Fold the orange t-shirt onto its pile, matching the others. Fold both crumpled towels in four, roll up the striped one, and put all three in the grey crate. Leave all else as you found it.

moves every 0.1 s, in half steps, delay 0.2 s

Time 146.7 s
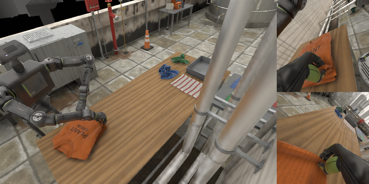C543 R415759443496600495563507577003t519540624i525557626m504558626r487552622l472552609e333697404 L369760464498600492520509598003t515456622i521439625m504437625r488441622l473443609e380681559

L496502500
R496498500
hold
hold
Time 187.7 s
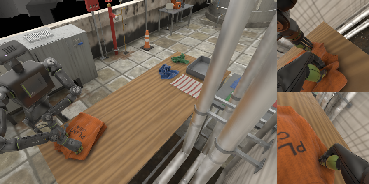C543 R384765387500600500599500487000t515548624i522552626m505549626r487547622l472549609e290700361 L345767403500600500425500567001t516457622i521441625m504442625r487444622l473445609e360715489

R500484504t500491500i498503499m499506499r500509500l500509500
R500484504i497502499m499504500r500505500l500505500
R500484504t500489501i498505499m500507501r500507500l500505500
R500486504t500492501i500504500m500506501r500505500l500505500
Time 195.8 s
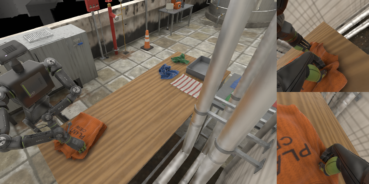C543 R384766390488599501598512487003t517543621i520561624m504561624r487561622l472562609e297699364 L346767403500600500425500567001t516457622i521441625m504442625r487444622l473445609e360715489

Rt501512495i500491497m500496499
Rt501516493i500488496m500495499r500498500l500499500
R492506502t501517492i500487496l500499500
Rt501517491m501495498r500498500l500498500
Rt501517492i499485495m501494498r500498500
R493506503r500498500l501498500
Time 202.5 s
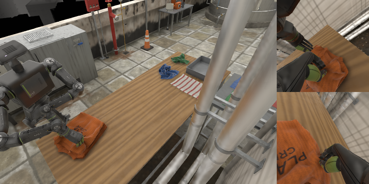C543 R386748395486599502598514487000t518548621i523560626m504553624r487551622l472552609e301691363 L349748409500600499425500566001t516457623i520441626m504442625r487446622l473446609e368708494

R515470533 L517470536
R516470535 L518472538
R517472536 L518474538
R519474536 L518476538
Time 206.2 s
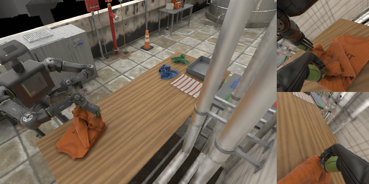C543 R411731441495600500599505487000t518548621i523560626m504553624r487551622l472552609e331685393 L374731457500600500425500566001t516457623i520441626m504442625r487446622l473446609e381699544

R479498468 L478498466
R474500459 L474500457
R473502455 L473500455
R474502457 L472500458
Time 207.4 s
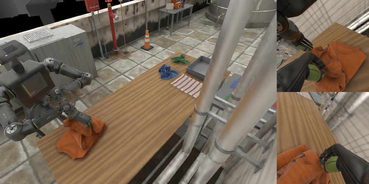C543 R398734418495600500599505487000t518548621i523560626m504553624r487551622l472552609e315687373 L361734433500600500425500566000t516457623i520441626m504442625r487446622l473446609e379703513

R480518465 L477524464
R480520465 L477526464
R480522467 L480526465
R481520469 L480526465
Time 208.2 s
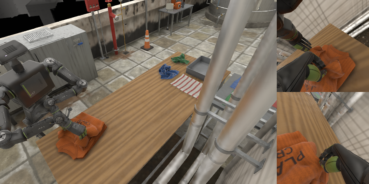C543 R390743402495600500599505487000t518548621i523560626m504553624r487551622l472552609e302691364 L352746416500600500425500566000t516457623i520441626m504442625r487446622l473446609e370709498

R486522474e478508490 L482530471
R486524474e478508490 L480532472
R486524474499500498500 L482532471
R487524477 L483532473
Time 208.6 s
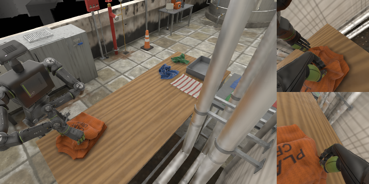C543 R387749396495600501599505487000t518548621i523560626m504553624r487551622l472552609e297692362 L348753409500600500425500566000t516457623i520441626m504442625r487446622l473446609e366711492

R490520483 L486526480
R494514487 L490518487
L494510496
R498500501
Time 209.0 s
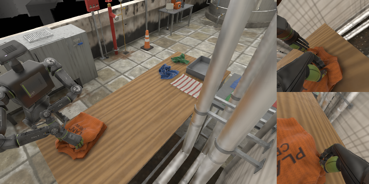C543 R385753391495600500599505487000t518548621i523560626m504553624r487551622l472552609e294694361 L345759404500600500425500566000t516457623i520441626m504442625r487446622l473446609e362713489

hold
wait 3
R500498504
hold
hold
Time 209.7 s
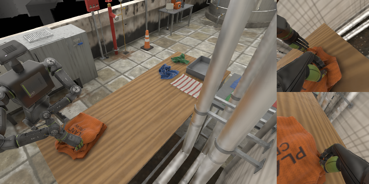C543 R385755390495600500599505487000t518548621i523560626m504553624r487551622l472552609e294694361 L344761403500600500425500566000t516457623i520441626m504442625r487446622l473446609e361714488

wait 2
L499498503t503477489i500516494m500507497r501500500l500499500
Lt501492496i501506497m500499499r500493501l499493501
Lt499513501i501492499m500489500r500486500l499485501
Lt499524502i501485500m500488500r500482500l500482500
Lt499525502i500484501m500486501r501488499l501490499
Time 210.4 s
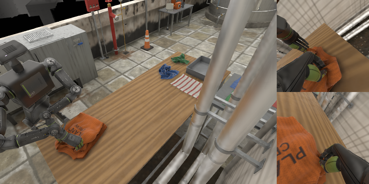C543 R385755390495600500599505487000t518548621i523560626m504553624r487551622l472552609e294694361 L344761403500600500425500566002t516457622i521440625m504440625r487442622l472441610e361714488

Lt500514500i500492500m500492500r500492499l501492499
Lt500504500
Ll500496500
hold
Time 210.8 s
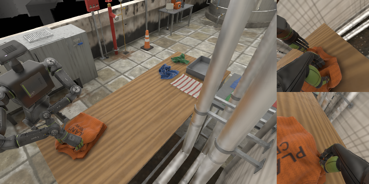C543 R385755390495600500599505487000t518548621i523560626m504553624r487551622l472552609e294694361 L344761403500600500425500566041t515481624i521425625m504426625r487426621l473426609e361714488

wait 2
L499490503
L498484501
L498476501
L497470499
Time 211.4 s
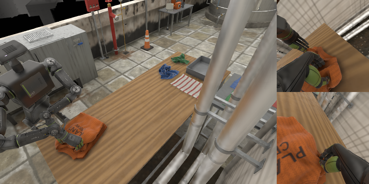C543 R385755390495600500599505487000t518548621i523560626m504553624r487551622l472552609e294694361 L344760403500600500425500566041t515481624i521425625m504425625r487425621l472423609e361713488

L497468499
L497468499
L498474501
L498480501
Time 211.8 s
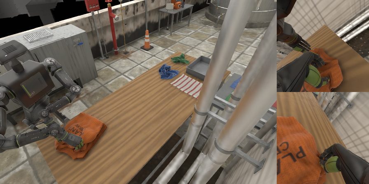C543 R385755390495600500599505487000t518548621i523560626m504553624r487551622l472552609e294694361 L344755402500600500425500566041t515481624i521425625m504425625r487425621l472423609e361712487

hold
hold
L499498503
hold
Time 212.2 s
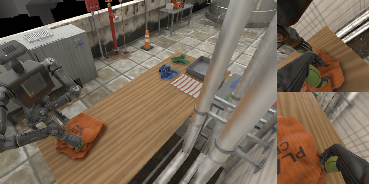C543 R385755390495600500599505487000t518548621i523560626m504553624r487551622l472552609e294694361 L344751402500600500425500566041t515481624i521425625m504425625r487425621l472423609e362710486

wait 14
L502502499500506500500t500499500i500499500r500501500l500501500
L506506495500512500500t500494499i500502500m500501500r500502500l500502500
L509512491500516500500t500498500m500502500
L510516489500522500500t500493499i500503500r500503500l500502500e512492508
L509518491499524498500t500500501i500502500m500503500
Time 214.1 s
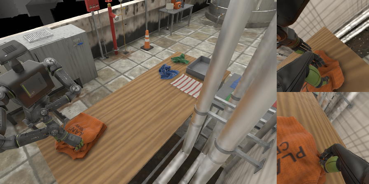C543 R385755390495600500599505487000t518548621i523560626m504553624r487551622l472552609e294694361 L345752401500600500429500571037t515478624i521426625m504426625r487426621l472425609e363710487

L506518495497522499500t500494499i500503500m500501500
R499496503 L501520497498516501500t500502500i500501500m500502500l500501500
L500522500500508500500t500502500
L499522503500504500500
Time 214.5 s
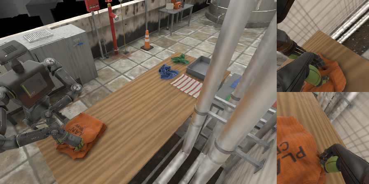C543 R385755390495600500599505487000t518548621i523560626m504553624r487551622l472552609e294694361 L347757398500600500442500581030t515474624i521429625m504428625r487428621l472426609e365710489

L497522503
L499518503
L499514503
hold
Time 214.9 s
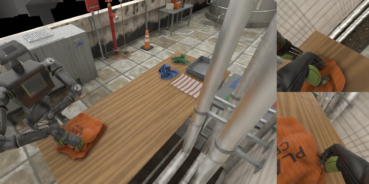C543 R385754390495600500599505487000t518548621i523560626m504553624r487551622l472552609e294694361 L347762398500600500444500583032t515477624i521429625m504429625r487429621l472427609e364712490

L499500503
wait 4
Li500499500r500505500l500505500
Lt501492499i500503500m500501500
Lt501485497i500507499m500503499
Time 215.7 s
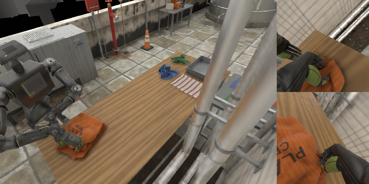C543 R385755390495600500599505487000t518548621i523560626m504553624r487551622l472552609e294694361 L347763398500600500444500583032t515477624i521429625m504430625r487429621l472427609e363712490

Lt501483496i500509498m500505499r500502500l500502500
Lt501486496i500508498m500506499r500503500l500503500
Lt500493498r500504500l500504500
Lm500503500
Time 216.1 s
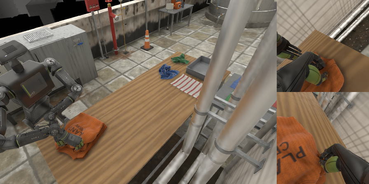C543 R385755390495600500599505487000t518548621i523560626m504553624r487551622l472552609e294694361 L347763398500600500444500583011t516462621i521437624m504434624r487434621l472432610e363712490

Lt500501501i500501501r500503500l500503500
Lt500498500i500502500m500502500r500503500
Lm500502500l500502500
Lt501493498i500505499m500504500r500503500l500503500
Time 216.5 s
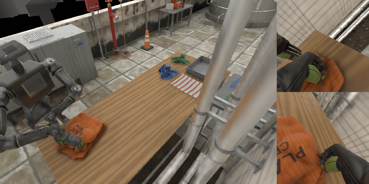C543 R385755390495600500599505487000t518548621i523560626m504553624r487551622l472552609e294694361 L347763398500600500444500583003t516458620i521441623m504438624r487439621l472437610e363712490

Lt500495499
Lt501491496i499506498m500504499r500502500l501502500
Lt502485493i499510497m500506498r500503500l501503500
Lt499512505i500495502m500498502r500501500
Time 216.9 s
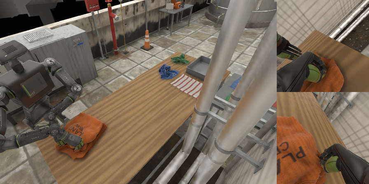C543 R385755390495600500599505487000t518548621i523560626m504553624r487551622l472552609e294694361 L347763398500600500444500583000t516453620i521443623m504442624r487441621l472440610e363712490

Lt499510505i501499502m500501502r500505500l500506500
Lt499507504i500501501l500506500
Lt500499501i500503500m500504500r500505500l500506500
Lt500497501i500505500m500504500r500505500l500506499
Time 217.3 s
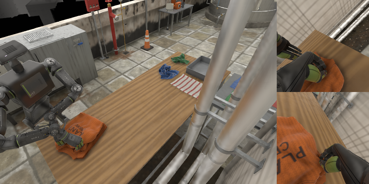C543 R385755390495600500599505487000t518548621i523560626m504553624r487551622l472552609e294694361 L347763398500600500444500583003t515461624i521442625m504444625r487446622l472446610e363712490

Lt500497500m500504500r500505500
Lt500496500i500504500m500505500r501505500l500502500
Lt500496500i500505500m500505500
Lt500496500i500505500m500505500r500501500
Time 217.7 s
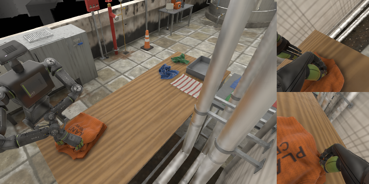C543 R385755390495600500599505487000t518548621i523560626m504553624r487551622l472552609e294694361 L347763398500600500444500583000t515458624i521446626m504449625r487452622l472451609e363712490

Lt500495500i500507499
Lt501488496i499508497m500504498
Lt503474490i498515494m501508496
Lt504464483i497520491m501510495
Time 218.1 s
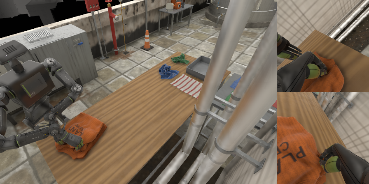C543 R385755390495600500599505487000t518548621i523560626m504553624r487551622l472552609e294694361 L347763398500600500444500583000t515458626i522449626m504452626r487453622l472451609e363712490

Lm501510495
hold
hold
hold
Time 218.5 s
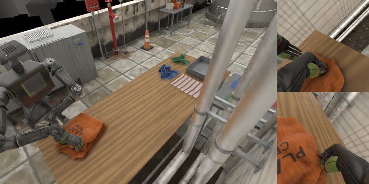C543 R385755390495600500599505487000t518548621i523560626m504553624r487551622l472552609e294694361 L347763398500600500444500583000t514451624i523449626m502454625r487453622l472451609e363712490

Lt501506501i498501500m502496500r500496500l500496500
Lt501506500i499500500
Lt500505500m501496500
Lt500495499i500507498m500503500r500503500l500503500
Lt501482494i498513495m500506498
Lt504470488i497519492m501509496
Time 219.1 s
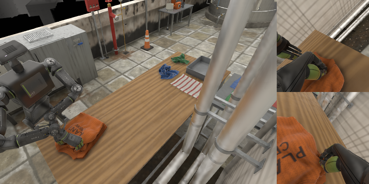C543 R385755390495600500599505487000t518548621i523560626m504553624r487551622l472552609e294694361 L347763398500600500444500583000t514456624i522448626m504451625r487450622l472448610e363712490

Lt505467484i496521490m502510495
Lm502510495
hold
Lt502505501i500499500m502497500r500496500l500497500
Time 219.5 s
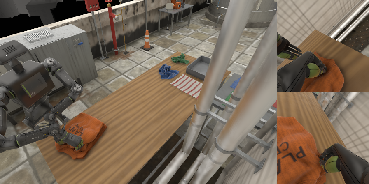C543 R385755390495600500599505487000t518548621i523560626m504553624r487551622l472552609e294694361 L347763398500600500444500583000t513451624i522450626m502453626r487453622l472451609e363712490

Lt501507500l500496500
Lm501497500
Lt500504499
Lt500500499i500503499m499499500
Lt500499499i500503499
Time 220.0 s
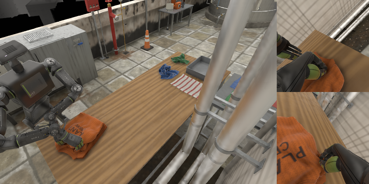C543 R385755390495600500599505487000t518548621i523560626m504553624r487551622l472552609e294694361 L347763398500600500444500583000t514455623i522447626m504451625r487449622l472448609e363712490

R499494503 L499494503l500499500
R499488503 L497488503t500504500i501499500m499496500r500497500l500497500
R502478504 L495478504t500511501i500493501m499492501r500492500l499493500
R503472505 L495470504t500512501i500492500m499491501r500492500l501494500
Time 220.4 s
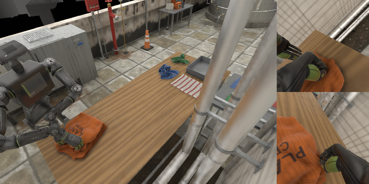C543 R385754390495600500599505487000t518548621i523560626m504553624r487551622l472552609e294694361 L347763398500600500444500583000t514455622i523448626m503451625r487449622l472447609e363712490

R503468507 L495468504t500511501i499488501m500490501r500492500l500491500
R503466507 L495470504i499494500m501494500r500494500
R504468509 L494470507t501506501i499494500m502493500r500494500l500493500
R505468511 L494470507
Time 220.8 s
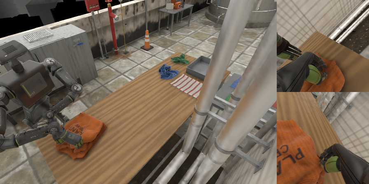C543 R385749391495600500599505487000t518548621i523560626m504553624r487551622l472552609e295692360 L346758399500600500444500583012t514467623i523440626m502441626r487440622l472439609e364711490

R507468510 L496472506t501505500i500495499m501494499r500494500l500494500
R507468510 L497474508t501503500i499497499m500497499l500496500
R506470513 L495474509t500505501i499495500m500495500r500494500l500494500
R509468514 L497476508t500504501
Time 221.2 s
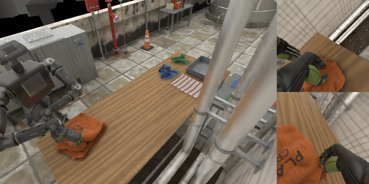C543 R387742392495600500599505487000t518548621i523560626m504553624r487551622l472552609e297689361 L345751400500600500444500583026t515474624i522433626m504432625r487432622l472430609e366708489

R509468514 L497476508t500506500i500494500m500494500r500495500l500494500e510482498
R509470514 L498476510m500496500e513476499
R510470517 L497478512t500506500i500495500m500495500r500495500l500495500e511478499
R510470517 L497480512t500504500
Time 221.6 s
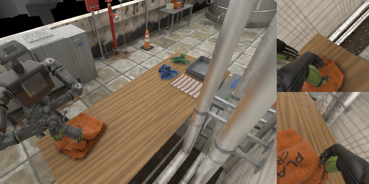C543 R389736395495600500599505487000t518548621i523560626m504553624r487551622l472552609e299687361 L345746401500600500444500583038t515480625i521427626m504427625r487426622l472424609e368705489

R509474516 L498484510t500504500i500496500m500496500r500496500l500496500
R508480512 L499486507e508484498
R504486509 L499490507e508482498
hold
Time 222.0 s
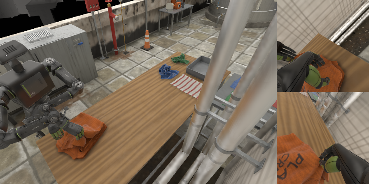C543 R391730398495600500599505487000t518548621i523560626m504553624r487551622l472552609e303685363 L344743403500600500444500583048t515485624i521422626m504422625r487421622l472419610e369702490

hold
hold
hold
hold
hold
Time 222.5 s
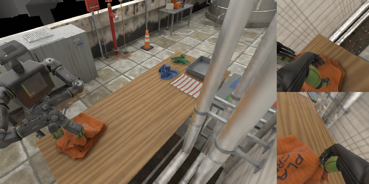C543 R391730398495600500599505487000t518548621i523560626m504553624r487551622l472552609e303685363 L344742403500600500444500583050t515485624i521421626m504421625r487421622l472418609e370701490

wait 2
L501504497502492499500t500499500i500501500m500501500l500501500
L500512491503486497500t500498500r500502500l500503500
L500522485506478493500t501493500i500503500
L502528481507472492500t500497500i500504500m500504500r500504500l500503500
L501532482507470492500t501492499i500505499m500503499
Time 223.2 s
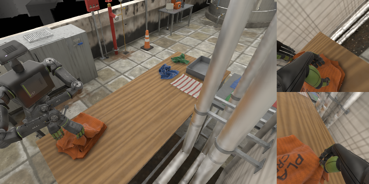C543 R392730398495600500599505487000t518548621i523560626m504553624r487551622l472552609e303685363 L344744402501600502438500579047t515484624i521421626m504422625r487422622l472420609e368701487

L500534487507468492500t500498500i500504500m500504500r500504500l500503500
L499534489506468493500t500493499i500504499m500501500
L498536492506472493500t499501500i500501500m500503500l500502500
L500536496505480496500t500497500i500502500m500501500
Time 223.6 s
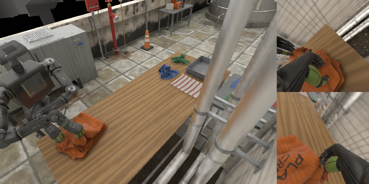C543 R391730398495600500599505487000t518548621i523560626m504553624r487551622l472552609e303685363 L345752398506599509421499562036t516478624i521427625m504426625r487426622l472423609e360703478

L499536498503486497500t500503500i500499500m500502500
L498530501t500502500e485506491
L496522502i500499500
L499510503
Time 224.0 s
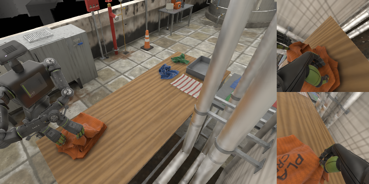C543 R391730398495600500599505487000t518548621i523560626m504553624r487551622l472552609e303685363 L345761396507599513413500550035t515477624i521428625m504428625r487427622l472425609e351707473

L499502503
hold
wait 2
Le506480493
L499498503e510468489
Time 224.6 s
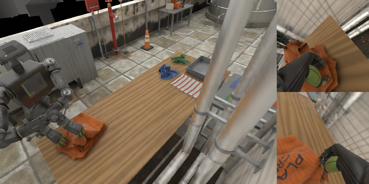C543 R391729398495600500599505487000t518548621i523560626m504553624r487551622l472552609e303685363 L345763396508599513414500550035t515478624i521428625m504428625r487427622l472425609e351707473

L499500503e505478491
L499508503e497500497
L499514503
L497516503
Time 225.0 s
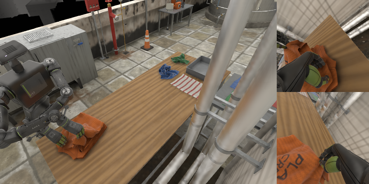C543 R391729398495600500599505487000t518548621i523560626m504553624r487551622l472552609e303684363 L345763396508599513414500550035t515478624i521428625m504428625r487427622l472425609e352703472

L499512503e496500495
L499506503
hold
Lt500501500
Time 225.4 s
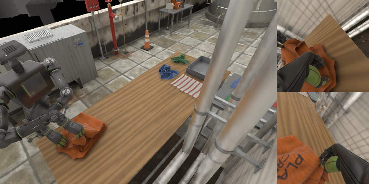C543 R391730398495600500599505487000t518548621i523560626m504553624r487551622l472552609e303685363 L345767396508599513414500550035t515478624i521428625m504428625r487427622l472425609e352704472

Lt500501501r501501500
hold
L499500503
L499504503e494510501
Le494512501
Li500500501
Lr499499500
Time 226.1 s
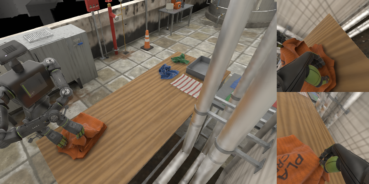C543 R391729398495600500599505487000t518548621i523560626m504553624r487551622l472552609e303685363 L345767396508599513414500550036t515478625i521428625m504428625r488428622l472425609e351705472

L499500503
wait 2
Lt501501500
Lt500499499i500503499r500505500l501506500
Lt501493499i500506499m500501500r500507500l501508500
Lt501487497i500508498m500503499
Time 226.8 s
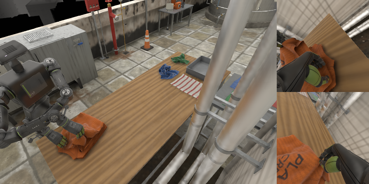C543 R391730398495600500599505487000t518548621i523560626m504553624r487551622l472552609e303685363 L345767396508599513414500550035t515478624i521429626m504428625r487428621l472426610e351705472

Lt502482496i500509498m500504499
Lt502482495i500509498m500505499r500503500l500502500
Li500507499m500504500r500503500l500502500
Lt500495499i500505499m500504500r500504500l500503500
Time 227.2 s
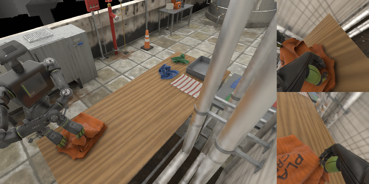C543 R391730398495600500599505487000t518548621i523560626m504553624r487551622l472552609e303685363 L345767396508599513414500550010t517460620i521439624m504432624r487434622l473433610e351705472

Lt499500501r500504500l500504500
Lt499502501i500503500m500502500r500504500l500504500
Lt499503501i500502500r500503500
Lt500501501i500502500m500502500r500503500l500502500
